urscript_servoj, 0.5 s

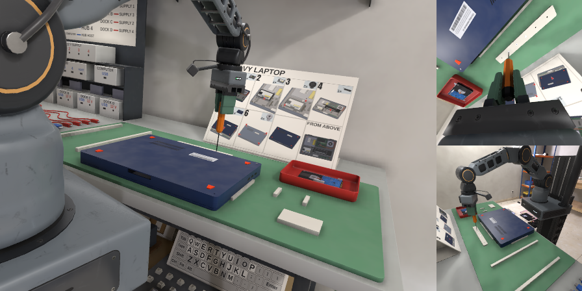R joints -15 52 59 0 69 36, 638 151 141, 0 0 -100, 37 93 0, 18. Torso joints 540. Base. Camera -9 -317 257, 78 57 -27, 61 -78 12
servoj([-0.2546, 0.9162, 1.0223, 0.0024, 1.2021, 0.6287])
rq_move(207)
set_torso([0.540])
set_base([0.000, 0.000, 0.0000])

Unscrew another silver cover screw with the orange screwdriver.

servoj([-0.2548, 0.9193, 1.0241, 0.0025, 1.1968, 0.6289])
rq_move(232)
set_base([0.000, 0.000, -0.0001])
